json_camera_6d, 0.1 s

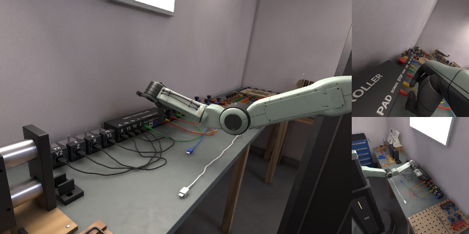R -55 12 1101, -10 78 61, 58 -46 68, 3, tips 18 41 127, 24 72 130, 8 54 76, -13 51 68. Base. Camera 425, 9 -94 -33
{"arm": {"position": [-0.055, 0.012, 1.101], "rotation": [-0.812, -0.422, 0.405, 0.575, -0.457, 0.678], "gripper": 0.003, "thumb": [0.018, 0.041, 0.127], "index": [0.024, 0.072, 0.130], "middle": [0.008, 0.054, 0.076], "ring": [-0.013, 0.051, 0.068]}, "base": [0.000, 0.000, 0.000]}

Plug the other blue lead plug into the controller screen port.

{"arm": {"position": [-0.049, 0.015, 1.088], "rotation": [-0.845, -0.409, 0.344, 0.516, -0.453, 0.727], "gripper": 0.014, "thumb": [0.021, 0.032, 0.129], "index": [0.023, 0.080, 0.130], "middle": [0.008, 0.052, 0.085], "ring": [-0.013, 0.050, 0.074]}, "base": [0.000, 0.000, 0.000]}
